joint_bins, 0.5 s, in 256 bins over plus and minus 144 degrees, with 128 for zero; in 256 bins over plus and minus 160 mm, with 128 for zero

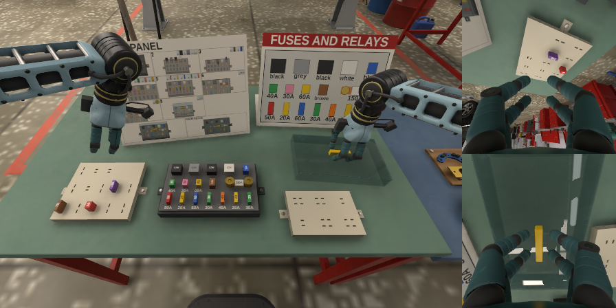R joints 96 56 -109 85 -85 76 34, 524 -330 56, 0 0 -100, -100 9 0, 29, tips 19 -22 131, 19 23 131, -19 22 131, -19 -22 131. L joints 111 44 -115 95 -88 107 -114, 468 313 160, -17 47 -87, -94 -35 0, 25, tips 19 20 131, 19 -21 131, -19 -21 131, -19 20 131. Torso joints 700. Base. Head 0 52. Camera 130 0 543, 62 0 -78, 0 -100 0

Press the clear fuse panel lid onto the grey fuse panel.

128 128 128 128 128 128 128 31 128 135 128 128 123 128 128 122 128 128 134 128 128 128 128 128 128 128 128 56 128 128 128 128 128 128 128 128 128 128 128 128 128 128 128 128 128 128
